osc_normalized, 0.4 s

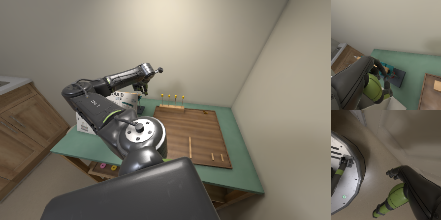R 122 -332 438, -71 23 -67, 61 -28 -74, 96, tips 15 -12 123, 21 106 124, 4 106 125, -13 107 122, -28 104 102. L 85 727 1011, 0 3 -100, 40 -91 -3, 8, tips 17 -29 107, 18 -61 108, 7 -44 66, -10 -42 59, -21 -41 54. Base. Head 73 42. Camera 44 82 1427, 22 71 -67, 96 -29 0

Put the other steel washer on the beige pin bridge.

[0.000, 0.000, 0.000, 0.000, 0.000, 0.000, -1.00, 0.000, 0.000, 0.000, 0.000, 0.000, 0.000, 0.000, 0.000, 0.000, 0.000, 0.000, 0.000, 0.000, 0.000, 0.000, -0.204, 0.264, 0.084, -0.010, 0.009, 0.206, 1.00, 0.000, 0.000, 0.000, 0.000, 0.000, 0.000, 0.000, 0.001, -0.010, 0.000, 0.000, 0.000, 0.000, 0.000, 0.000, 0.000, 0.000, 0.000, 0.000, 0.000]
